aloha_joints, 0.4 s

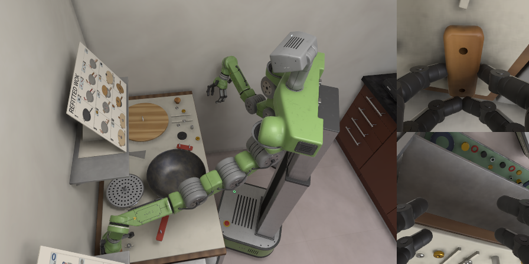R joints 46 -20 75 56 87 -150 -119, 416 -404 66, 23 32 -92, -82 58 0, 66, tips 18 -41 142, 18 41 143, -18 41 142, -18 -41 143. L joints 40 54 9 27 22 -79 -66, 623 652 35, 29 26 -92, -66 75 0, 26, tips 18 20 146, 18 -22 146, -18 -6 142, -18 6 142. Torso joints 680. Base. Camera 170 883 1327, 16 -61 -78, -96 -29 2
[0.693, 0.941, 0.158, 0.476, 0.378, -1.383, -1.152, 0.21, 0.018, 0.020, 0.146, 0.018, -0.022, 0.146, -0.018, -0.006, 0.142, -0.018, 0.006, 0.142, 0.805, -0.345, 1.310, 0.972, 1.517, -2.617, -2.085, 0.52, 0.018, -0.041, 0.142, 0.018, 0.041, 0.143, -0.018, 0.041, 0.142, -0.018, -0.041, 0.143, 0.680, 0.000, 0.000, 0.000]

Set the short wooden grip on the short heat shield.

[0.679, 0.746, 0.359, 0.617, 0.448, -1.569, -1.078, 0.09, 0.018, 0.009, 0.142, 0.018, -0.004, 0.140, -0.018, -0.003, 0.141, -0.018, 0.004, 0.141, 0.806, -0.345, 1.310, 0.972, 1.517, -2.618, -2.086, 0.53, 0.018, -0.041, 0.142, 0.018, 0.041, 0.143, -0.018, 0.041, 0.143, -0.018, -0.041, 0.142, 0.680, 0.000, 0.000, 0.000]
